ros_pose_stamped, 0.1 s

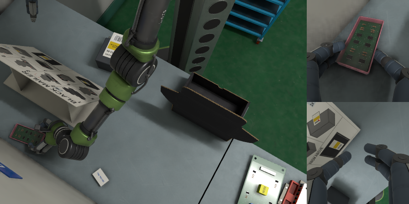R 505 -69 984, 35 15 -93, 4 -99 -15, 22, tips 0 -20 145, 12 19 147, -12 19 146. L 598 345 819, 81 -15 -56, -27 -95 -14, 53, tips 0 36 145, 12 -30 146, -12 -39 147. Base. Camera 227 630 1812, -8 -31 -95, -97 23 1
right_pose: {position: {x: 0.5048, y: -0.0694, z: 0.9839}, orientation: {x: -0.981, y: -0.007, z: -0.177, w: 0.075}}
right_gripper: {position: 0.0217}
right_thumb: {thumb_x: 0.0000, thumb_y: -0.0200, thumb_z: 0.1453}
right_index: {index_x: 0.0115, index_y: 0.0189, index_z: 0.1467}
right_middle: {middle_x: -0.0115, middle_y: 0.0187, middle_z: 0.1464}
left_pose: {position: {x: 0.5977, y: 0.3455, z: 0.8193}, orientation: {x: 0.871, y: -0.152, z: 0.468, w: 0.002}}
left_gripper: {position: 0.0532}
left_thumb: {thumb_x: 0.0000, thumb_y: 0.0360, thumb_z: 0.1454}
left_index: {index_x: 0.0115, index_y: -0.0296, index_z: 0.1460}
left_middle: {middle_x: -0.0115, middle_y: -0.0390, middle_z: 0.1466}
base: {forward: 0.0000, left: 0.0000, turn_left: 0.000}

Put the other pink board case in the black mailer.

right_pose: {position: {x: 0.5046, y: -0.0695, z: 0.9840}, orientation: {x: -0.981, y: -0.007, z: -0.177, w: 0.075}}
right_gripper: {position: 0.0219}
right_thumb: {thumb_x: 0.0000, thumb_y: -0.0196, thumb_z: 0.1456}
right_middle: {middle_x: -0.0115, middle_y: 0.0184, middle_z: 0.1466}
left_pose: {position: {x: 0.5833, y: 0.3535, z: 0.8198}, orientation: {x: 0.883, y: -0.148, z: 0.445, w: -0.002}}
left_gripper: {position: 0.0375}
left_thumb: {thumb_x: 0.0000, thumb_y: 0.0283, thumb_z: 0.1443}
left_index: {index_x: 0.0115, index_y: -0.0277, index_z: 0.1460}
left_middle: {middle_x: -0.0115, middle_y: -0.0265, middle_z: 0.1456}
base: {forward: 0.0000, left: -0.0001, turn_left: 0.000}
